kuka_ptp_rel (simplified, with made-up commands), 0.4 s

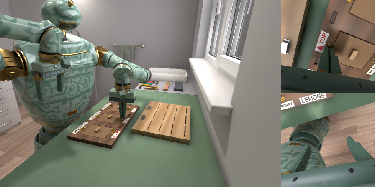R joints 149 45 -103 140 160 -100 100, 322 -168 169, -15 -5 -99, 33 -95 0, 84. L joints 89 20 -70 107 126 -137 70, 493 51 34, 0 0 -100, -89 -45 0, 2. Torso joints 144. Base. Camera 926 -444 377, -53 78 -34, 82 57 2

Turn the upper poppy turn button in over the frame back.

R: PTP_REL {A1 0.18, A2 0.04, A3 0.05, A4 -0.05, A5 0.21, A6 -0.11, A7 -0.02}
L: PTP_REL {A1 5.93, A2 0.56, A3 -6.89, A4 0.23, A5 -1.67, A6 9.72, A7 37.36}
L: GRIP(0.0)
SET_torso({t1 -0.9})
